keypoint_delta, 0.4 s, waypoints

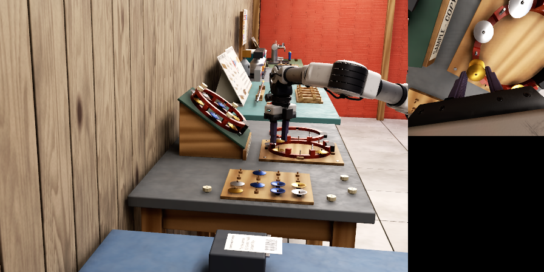R 268 422 1724, -1 100 0, 81 1 59, 41. Base. Camera 490, 0 23 97, 100 -1 0

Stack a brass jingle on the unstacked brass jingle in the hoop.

R501517502503500503496499498 B500500500
